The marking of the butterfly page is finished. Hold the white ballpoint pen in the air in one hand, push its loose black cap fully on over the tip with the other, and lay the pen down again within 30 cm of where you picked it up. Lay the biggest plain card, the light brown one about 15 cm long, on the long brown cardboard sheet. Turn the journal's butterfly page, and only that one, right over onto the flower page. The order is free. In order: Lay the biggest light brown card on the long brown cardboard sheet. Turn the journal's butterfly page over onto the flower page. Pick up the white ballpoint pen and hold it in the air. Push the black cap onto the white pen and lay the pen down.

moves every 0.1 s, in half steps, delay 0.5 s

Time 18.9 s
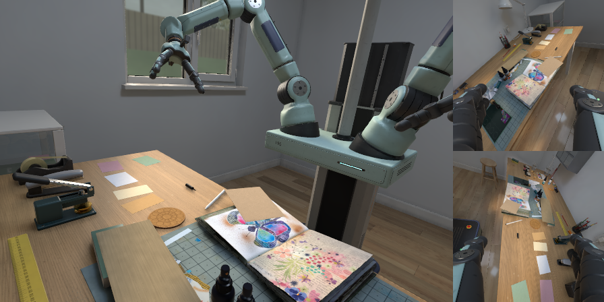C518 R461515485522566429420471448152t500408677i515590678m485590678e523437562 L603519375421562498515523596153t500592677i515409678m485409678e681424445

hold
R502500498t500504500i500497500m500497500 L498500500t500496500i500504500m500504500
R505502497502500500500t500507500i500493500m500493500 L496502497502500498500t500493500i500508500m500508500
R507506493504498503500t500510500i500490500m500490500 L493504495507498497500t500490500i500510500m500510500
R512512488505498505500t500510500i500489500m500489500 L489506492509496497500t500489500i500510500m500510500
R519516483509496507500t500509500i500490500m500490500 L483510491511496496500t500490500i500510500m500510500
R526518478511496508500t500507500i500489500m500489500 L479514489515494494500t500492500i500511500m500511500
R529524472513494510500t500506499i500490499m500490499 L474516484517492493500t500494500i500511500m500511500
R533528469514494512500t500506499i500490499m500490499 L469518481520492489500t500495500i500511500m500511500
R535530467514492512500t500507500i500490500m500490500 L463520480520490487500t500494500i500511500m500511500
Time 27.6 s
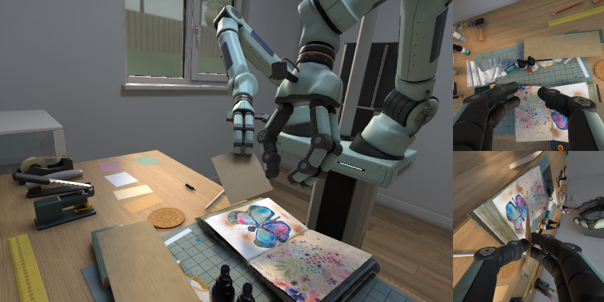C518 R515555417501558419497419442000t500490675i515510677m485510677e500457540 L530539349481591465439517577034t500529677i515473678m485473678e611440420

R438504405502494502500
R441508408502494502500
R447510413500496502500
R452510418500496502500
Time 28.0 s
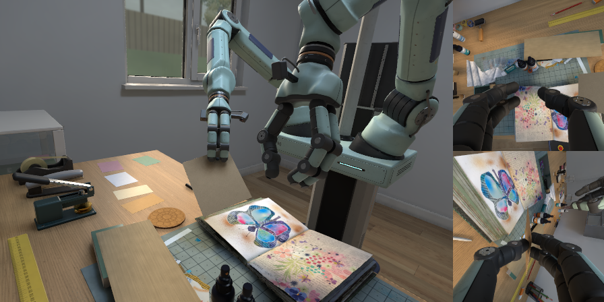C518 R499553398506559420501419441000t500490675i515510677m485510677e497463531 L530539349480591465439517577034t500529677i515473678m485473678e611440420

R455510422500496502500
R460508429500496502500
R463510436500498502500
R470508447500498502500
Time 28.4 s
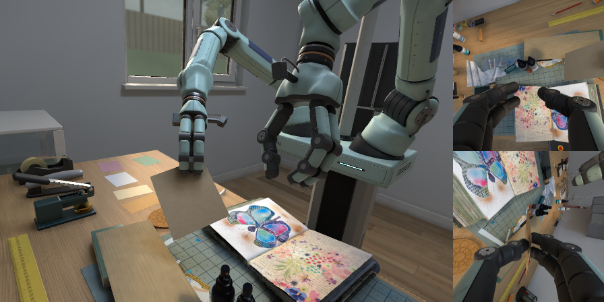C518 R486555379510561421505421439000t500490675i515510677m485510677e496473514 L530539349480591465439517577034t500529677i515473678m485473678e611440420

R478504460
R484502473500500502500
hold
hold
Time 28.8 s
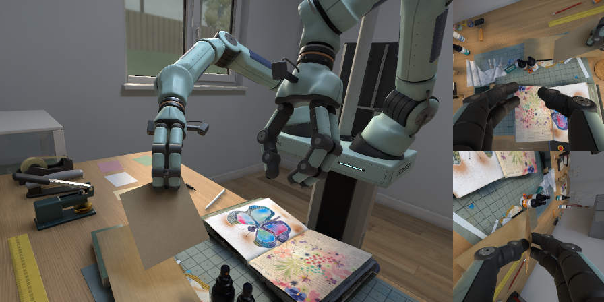C518 R477557363512561422508421439000t500490675i515510677m485510677e497486498 L530540349480591465439517577034t500529677i515473678m485473678e611440420

hold
hold
hold
R498508502
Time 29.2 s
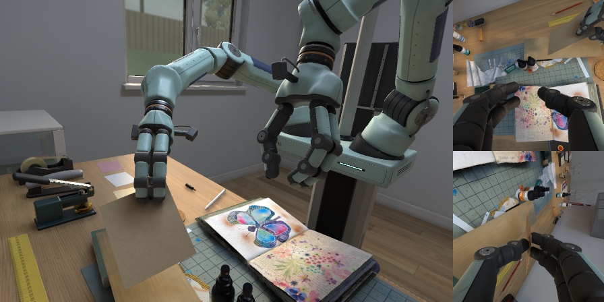C518 R473558355513562422510421439000t500490675i515510677m485510677e501495488 L530539349481591465439517577034t500529677i515473678m485473678e611440420

R497520504t500503499i500494498
R495538507
R494550511
R496556514
R496554512500502500500
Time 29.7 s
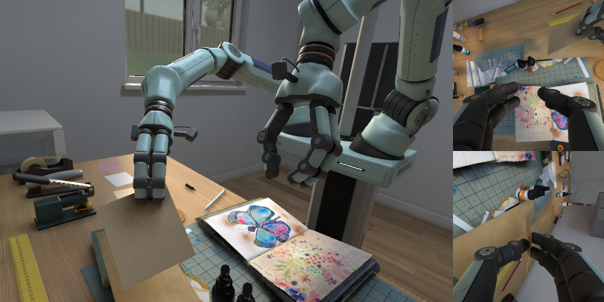C518 R472558355512562422510421439000t500490675i515510677m485510677e501496488 L530539349481591465439517577034t500529677i515473678m485473678e611440420

R492550513
R494544511
R492540511t500505498
R495534509
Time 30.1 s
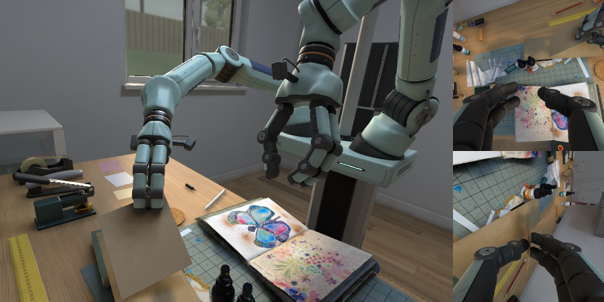C518 R471565357512562422510421439000t500490675i515509677m485510677e499499488 L530539349481591465439517577034t500529677i515473678m485473678e611440420

R497530508
R497522508t500505498i500496499m500496499
R497510506t500502499i500499499m500499499
R498498502t500501500i500501500m500501500
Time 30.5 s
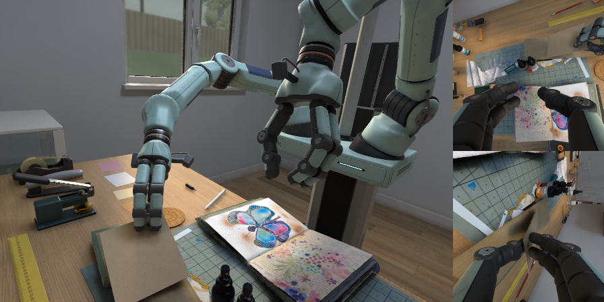C518 R470576359512562422509421439000t500489676i515509677m485510677e497505490 L530539349481591465439517577034t500529677i515473678m485473678e611440420

Rt500500499
R500498500
R495500509t500500499
R489498519t500499500i500502500m500502500
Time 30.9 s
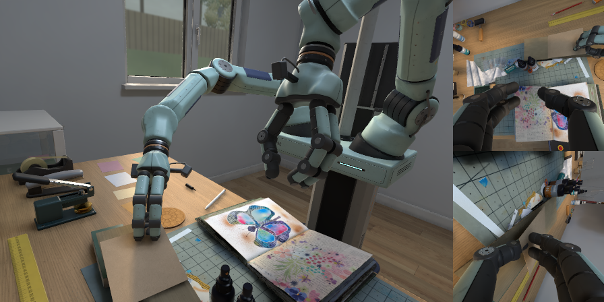C518 R469582361512562422509421439000t500488677i515509677m485510677e495509491 L530539349481591465439517577034t500529677i515473678m485473678e611440420

R479494529t500495500i500507500m500506500
R476488537502500500500t500498500i500504500m500504500
R474470538510500502500t500496500i500505500m500505500
R476448535518500503500t500495500i500506500m500505500
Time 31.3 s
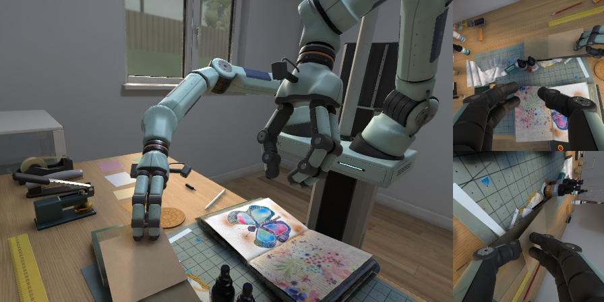C518 R469582361512562422509421439002t500486677i515510678m485511678e495509491 L530539349481591465439517577034t500529677i515473678m485473678e611440420

R479434529524500504500
R484434526524500502500i500504501
R487448518518500501500
R492466513512500502500
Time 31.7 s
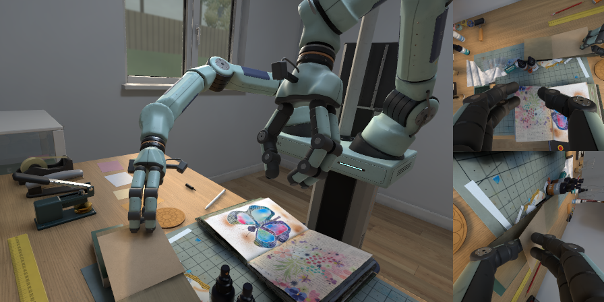C518 R465581367511562422509422439010t500483677i515515677m485515678e492507496 L530540349481591465439517577034t500529677i515473678m485473678e611440420

R495484505
R498494502504500501500
hold
hold
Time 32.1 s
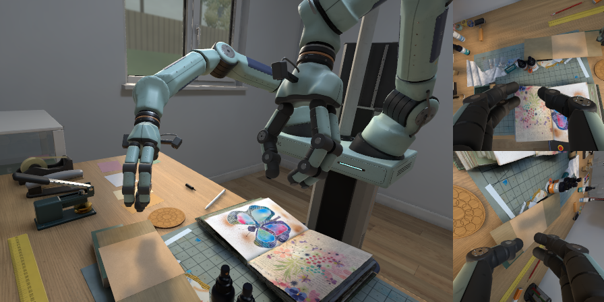C518 R460569374510573432510431428019t500478677i515520678m485520678e496494495 L530539349481591465439517577034t500529677i515473678m485473678e611440420

hold
hold
Rt500497502i500503501m500504502
Rt500480506i500520505m500521506
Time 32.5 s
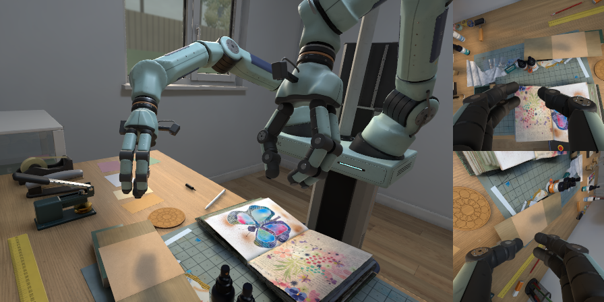C518 R459565376509576436511436424020t500478677i515521678m485520678e498491493 L530539349481591465439517577034t500529677i515473678m485473678e611440420

Rt500458506i500542505m500545506
Rt500441500i500557501m500552502
Rt500451495i500548496m500551495
Rt500471494i500532494
Rt500485495i500516495m500518495
Rt500492497
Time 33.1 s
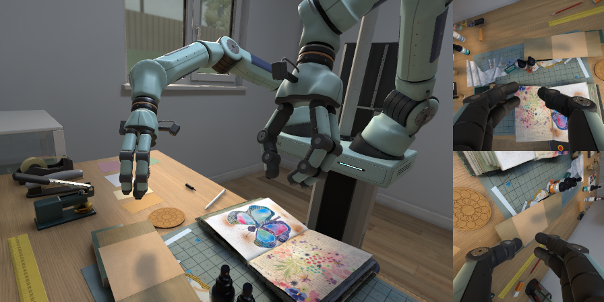C518 R459565376509577437511436424030t500473679i515525680m485525680e499491493 L530539349481591465439517577034t500529677i515473678m485473678e611440420

hold
Rt500498500
R501500506500498502500t500505501i500497500m500497500 L497502504498500500500
R502502516501494504500t500509501i500493500m500493500 L491508509498498500500
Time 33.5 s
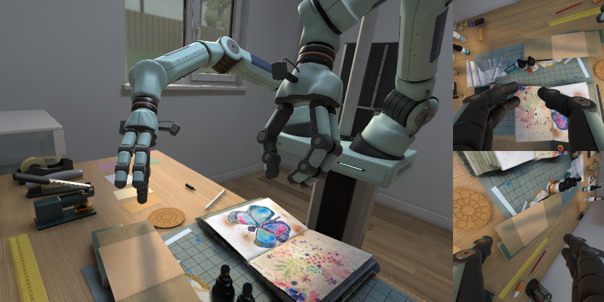C518 R459565376509577437511436424147t500414679i515583681m485584681e499491493 L530539349481591465439517577034t500529677i515473678m485473678e611440420

R502502537506488511500t500512500i500490500m500490500 L479520519496496497500
R503502561511482520500t500510499i500489499m500490499 L465534531495494495500
R504502582514476526500t500509499i500489499m500490499 L451544543493492493500
R505504598518472529500t500507500i500489500m500490500 L443552552491488491500e421536540
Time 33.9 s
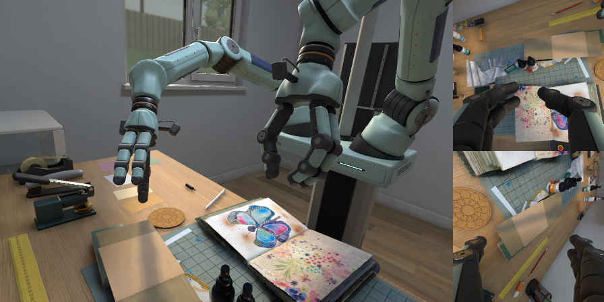C518 R459565376509577437511436424152t500407676i515590678m485590678e499491493 L530539349481591465439517577034t500529677i515473678m485473678e611440420

R508506602519470531500t500506500i500490500m500489500e515424549 L439558555491488491500e414546545
R508506602519470531500t500506500i500489500m500489500e521426546 L439560553491488491500e413554551
R508506602519470531500t500507500i500489500m500489500 L441558556491488491500e417560554
R508506604519470531500t500507500i500488500m500489500 L439558555489488490500e419568552
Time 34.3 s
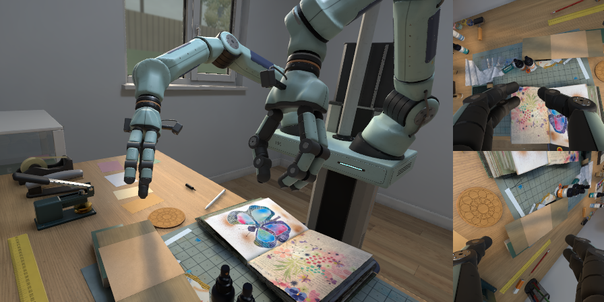C518 R460566383508580440523440423138t500419677i515579678m485580679e498485498 L526544353483591462437520575034t500529677i515473678m485473678e605442423

R508506602519468533500t500508500i500488500m500488500 L439558555489488492500
R508504602519468533500t500508500i500488500m500488500 L439558555491488493500
R510506603519470531500t500509500i500488497m500488499 L446558546493490493500
R508506602521472532500t500509500i500488492m500488494 L460558534495492495500
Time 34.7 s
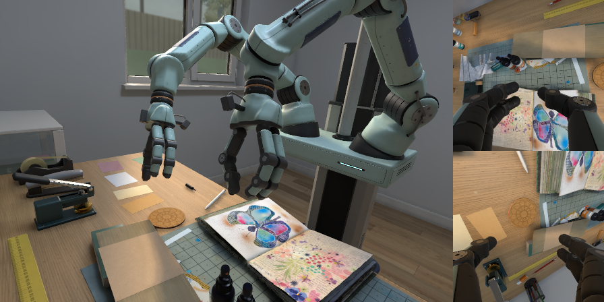C518 R461567404500587451551458425117t500427677i515566678m485567678e500469509 L514555364493589456433529568034t500529677i515473678m485473678e587452433

R509506597519472531500t500509500i500488487m500488488 L477552521496496497500
R509504588518474529500t500509499i500490485m500489484 L490538511
R507504572515480523500t500509497i500490490m500490488 L497520504
R505504547510486516500t500510492i500490495m500491493 L500508500
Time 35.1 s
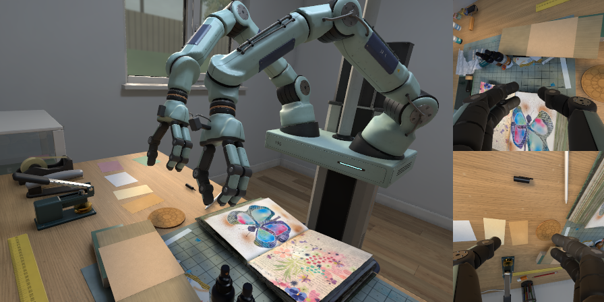C518 R462568427487591461574483435094t500436677i515552678m485554678e506456519 L501568375504586450429538560034t500529677i515473678m485473678e571468443

R502502525t500511488i500490499m500490498
R500500510504498503500t500511485i500494499m500490499 L500500500500500500500
Rt500511489i500494500m500494500
Rt500509494i500495500m500495500
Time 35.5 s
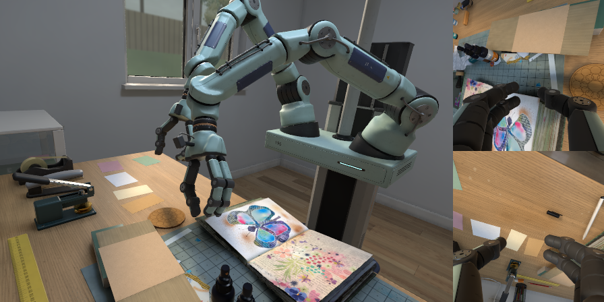C518 R464570448474591469587509452068t500447677i515536665m485538667e516444524 L495578381508585447428542556034t500529677i515473678m485473678e563480447

Rt500507498m500497500
Rt500506500m500497500
R500500500t500505500
Rt500506500 L502504498
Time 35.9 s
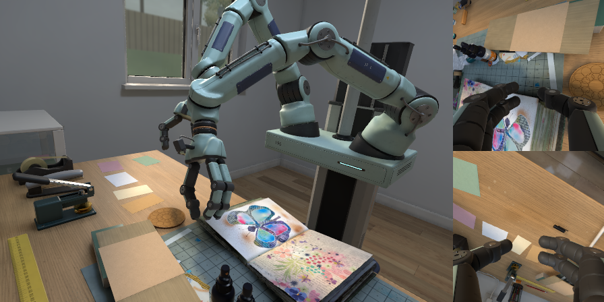C518 R464570455469591471589517458042t500461665i515526660m485526660e520441523 L495580381508585447428541556034t500529677i515473678m485473678e563481447

Rt500505500 L504512499
Rt500501499i500499499m500499499 L506522499
Rt500501500i500500499m500500499 L510530498
Rt500501500m500501500 L515528494
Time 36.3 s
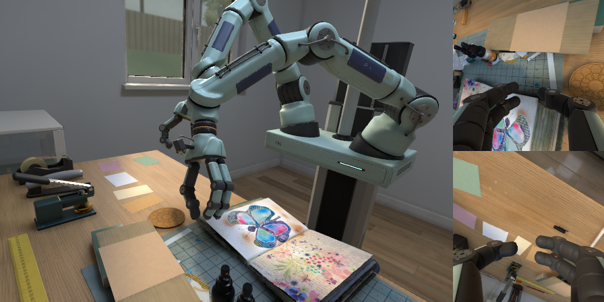C518 R464570455469591472589518458028t500471658i515521660m485521660e520441523 L495580381508585447428542556034t500529677i515473678m485473678e563481447

Rm500501500 L520518491
L520504491
Rt500501500 L515492492
L511484494
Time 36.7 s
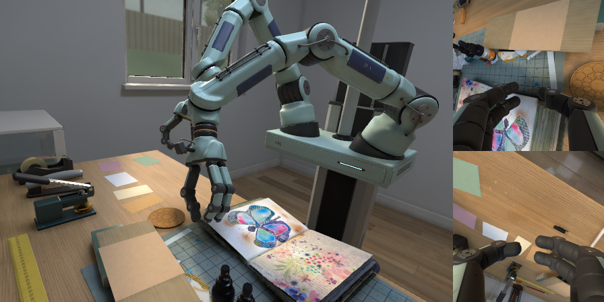C518 R464570455469591472589518458022t500477659i515521660m485520660e520441523 L496582381508585447428542556034t500529677i515473678m485473678e563481447

L507480493
L503476494
L502476498
L502480498
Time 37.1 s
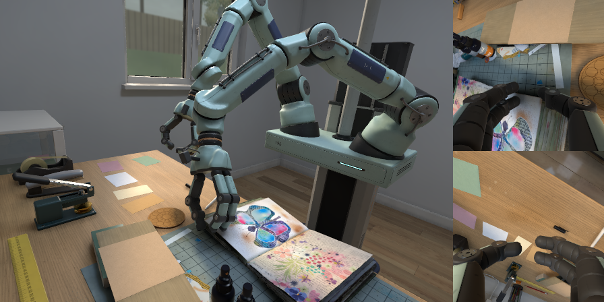C518 R464570455469591472589518458021t500477658i515521659m485521660e520441523 L499586379508585447428542556035t500530677i515473678m485472678e563481447

hold
hold
hold
L507492497502502500500
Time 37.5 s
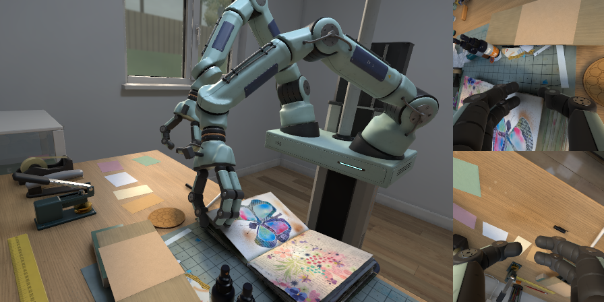C518 R464570455469591472589518458020t500478658i515521659m485521660e520441523 L501582378508585447428541556035t500529677i515473678m485472678e565478446

L517482495502506502500
L526470490505508505500
L532464487507510505500
L538458480513514508500
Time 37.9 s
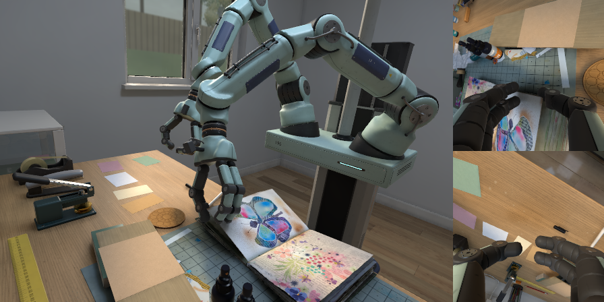C518 R464570455469591472589518458020t500478658i515521659m485521660e520441523 L501579378508585447428541556035t500529677i515473678m485472678e566476446

L542452476517518511500t500498500i500502500m500502500
L548446465520520515500t500494500i500505500m500505500
L553450456525520520500e602432419
L560462442529514525500t500499500i500501500m500501500e605450409
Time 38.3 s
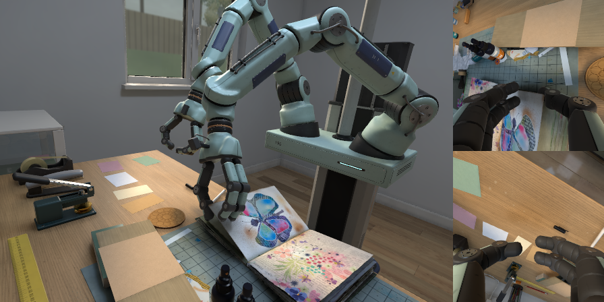C518 R464570455469591472589518458020t500478658i515521659m485521660e520441523 L504576376505586449430539559035t500529677i515473678m485472678e569470445

L561476435531508525500t500494498i500505499m500505499e600470404
L557492434533504525500t500499500i500501500m500501500e588492404
L551504435531500525500t500495498i500503499m500503499e577508409
L548514437529500523500t500491497i500506498m500506498e568522413
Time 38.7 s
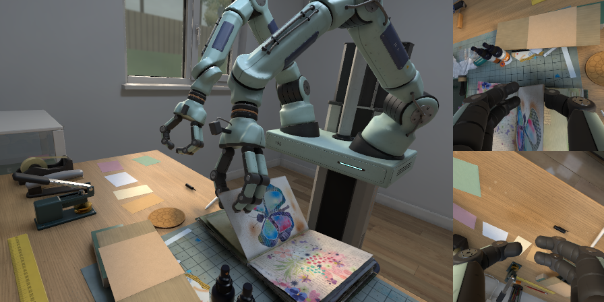C518 R464570455469591472589517458020t500478658i515521659m485521660e520441523 L513566372492591458435527571031t500527677i515474678m485474678e584454435

L546522438529500523500t500501501i500500501m500500501e560532416
R502500498 L543532442531500523500i500499501m500499501e553544417
R507502491502500498500 L543542446533500525500t500506502e547556418
R517506480505500495500 L538548449531500525500e542566422
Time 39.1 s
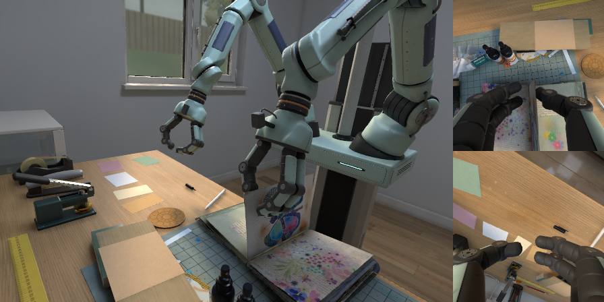C518 R464570455469591472589518458020t500478658i515521659m485521660e520441523 L524561359473594479438500579021t500522676i515478678m485478678e604447416

R530512464507500491500 L531546458529500523500e538570427
R542516450510500487500 L523540467523500520500
R554520438515500484500 L523528471516500515500
R561522431515500482500 L522516475509500509500
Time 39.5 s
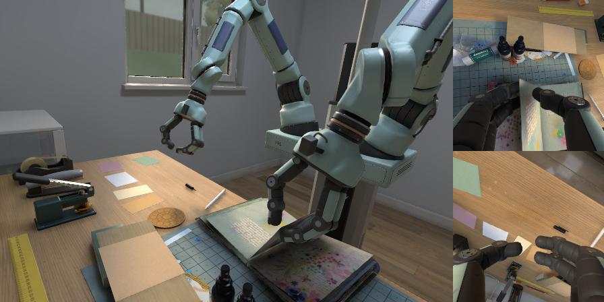C518 R464570455469591472589518458020t500478658i515521659m485521660e520441523 L534565347458591498440474576018t500520676i515480678m485480678e617453399

R562524429515500482500 L520504475502500502500
R562522429517500482500 L520494475498500498500
R562522429517500482500 L516480478493500495500
R559522430515500484500 L512466486489500492500
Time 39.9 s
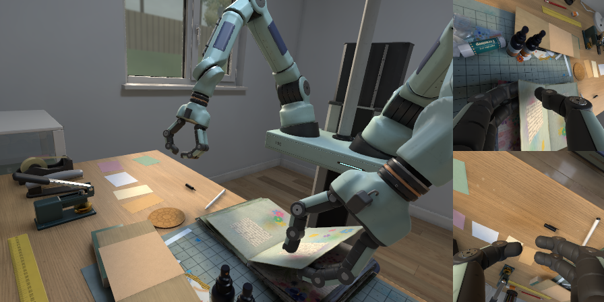C518 R470572448474594476590514459020t500478658i515521659m485521660e519444519 L540574339444582516446450568022t500523676i515479678m485479678e625466384

R554520438512500486500 L503444496486500488500
R544516450510500487500 L498434502484500485500
R530512466507500491500 L495444505486500488500
R517508480505500495500 L497464506491500493500
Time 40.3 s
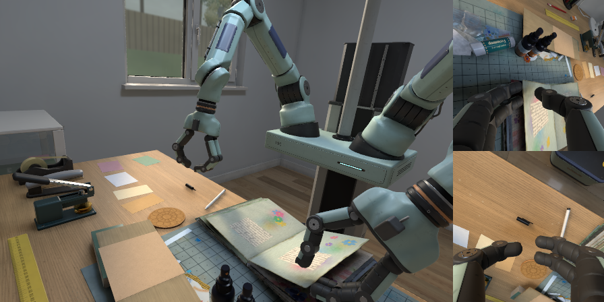C518 R484577433487598488592508460020t500478658i515521659m485521660e517452505 L545575333442579518448447567022t500523676i515479678m485479678e628470381

R507502491 L500484502
hold
hold
hold
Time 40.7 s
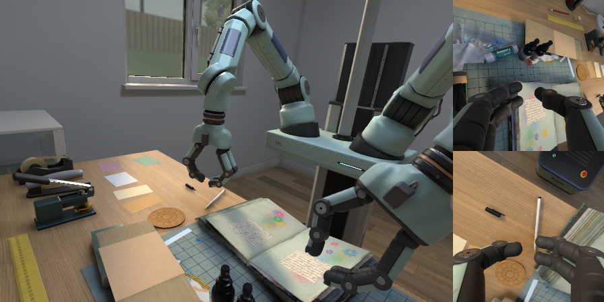C518 R495582420498600498592502461020t500478658i515521659m485521660e517462492 L546565331448585510444457571022t500523676i515479678m485479678e627461387

R500510500t500502500i500498500m500498500
R500520500t500501499i500499500m500499500
R498532502t500501500
R497540504
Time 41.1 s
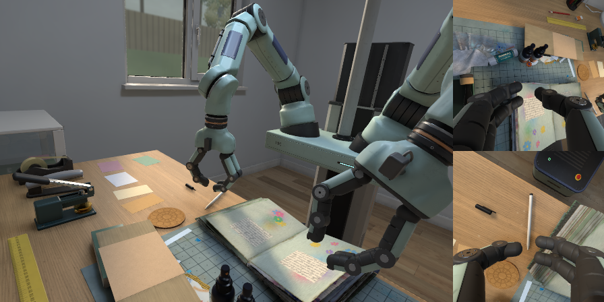C518 R498582418500600501592500461020t500478658i515521659m485521660e518464489 L546561332451587507443462573022t500523676i515479678m485479678e626458390

R497544504t500502500i500499500m500498500
R500542502t500499500i500500501m500499500
R500530500t500502499i500499500m500498499
R500522500t500500501m500500501
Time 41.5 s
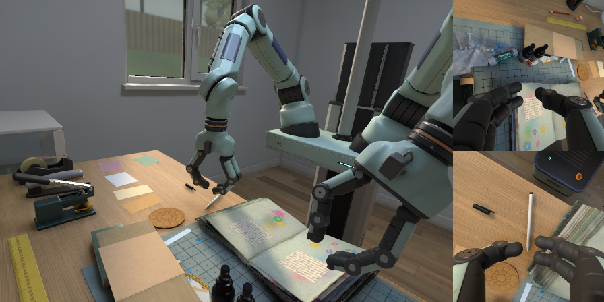C518 R498585417500600500592500461018t500479658i515520659m485520660e518465488 L546561332451587507443462573022t500523676i515479678m485479678e626458390

R500514500
R500512500t500499501
Ri500500501
hold
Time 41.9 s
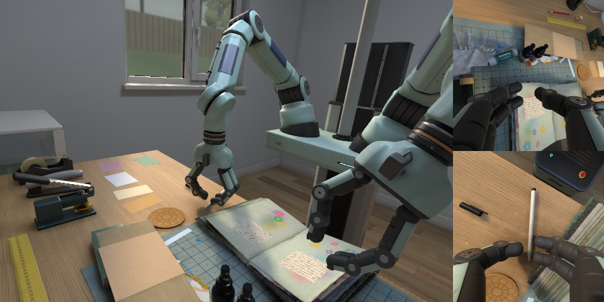C518 R497594418500600501592500461017t500480658i515519660m485519660e516470486 L546561332451587507443462573022t500523676i515479678m485479678e626458390

hold
Rt500503500i500497500m500497500 L498500502t500499500i500501500m500501500
R500502500t500505500i500495500m500495500 L497498504t500496499i500503499m500503499
L495496505500498498500t500499500i500501500m500501500
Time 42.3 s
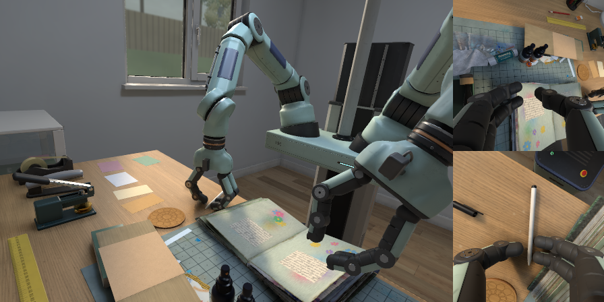C518 R497597418500600500592500461017t500480659i515519660m485519660e515472485 L546561332451587507443462573022t500523676i515479678m485479678e626458390

Rt500504500i500495500m500495500 L495494507
Rt500503500i500495500m500495500 L490492511502496500500
Rt500503500i500495500m500495500 L490490513504496501500i500499500
Rt500503500i500495500m500495500 L487488516504496501500
Rt500499500i500499500m500499500 L485486520504494501500
Rt500501499i500499499 L482484524506492501500
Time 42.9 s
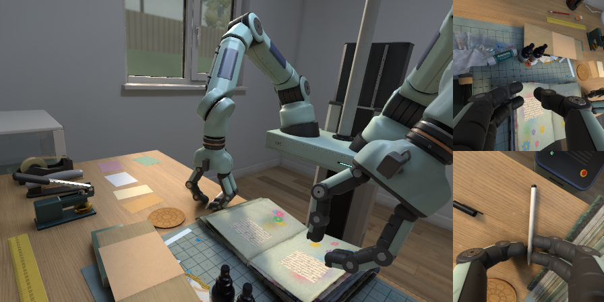C518 R497597418500600500592500461009t500484659i515515660m485515660e515472485 L546560332451587507442462572018t500521676i515481678m485480678e625457391

R500502502t500502498m500499499 L482484526506492501500
Ri500499499 L480484527506492501500
R500498502t500503498i500498499m500498499 L478482527506492499500
R500490500t500503499 L477480529508492499500
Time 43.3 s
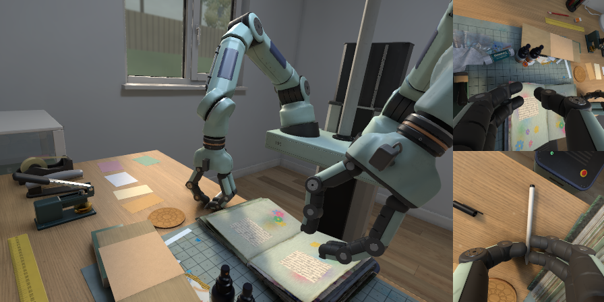C518 R497597418500600500592500461002t500486659i515511660m485511660e515472485 L543558335451587507440461570020t500522676i515480678m485480678e625456393

R500478500 L480480527508492501500
R502468498500504498500i500498499m500498499 L480480527506492501500
R503464496502512498500t500503499i500497499m500497499 L480482527506492501500
R501470494506522499500t500504498 L477484529506492501500
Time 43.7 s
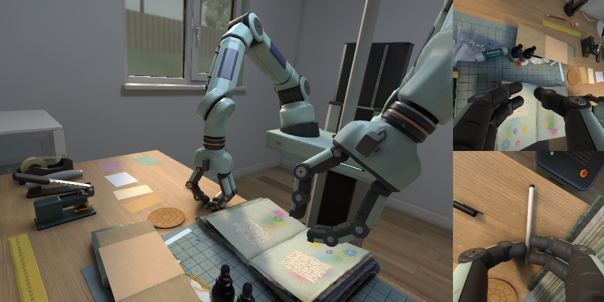C518 R497597418500600500592500461002t500486658i515511660m485510660e515472485 L540555340450586508437457565020t500522676i515479678m485480678e624453396

R501476492510532498500i500496498m500496498 L479486529506492499500
R501480492513540496500 L479486529506492499500
R501482492513544496500i500496498 L479488529506492501500
R504484490515546496500 L480490527506492501500
